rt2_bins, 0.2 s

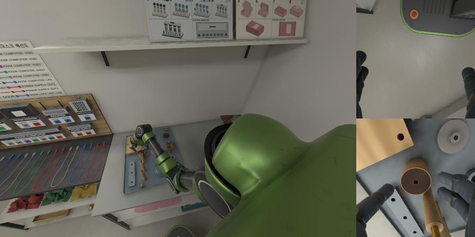R 645 -244 856, 0 0 -100, -75 -66 0, 60, tips 0 -39 146, 12 38 147, -12 37 146. L 74 221 742, 12 0 -99, -99 0 -12, 126, tips 0 75 145, 12 -74 147, -12 -74 147. Base. Head -47 41. Camera 90 -62 1616, 52 -55 -65, -73 -68 0

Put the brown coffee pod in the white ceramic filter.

0 128 128 119 128 128 128 134 128 128 128 128 128 128 128 128 128 128 128 128 128 128 128 0 128 128 128 128 128 128 128 128 128 128 128 128 128 128
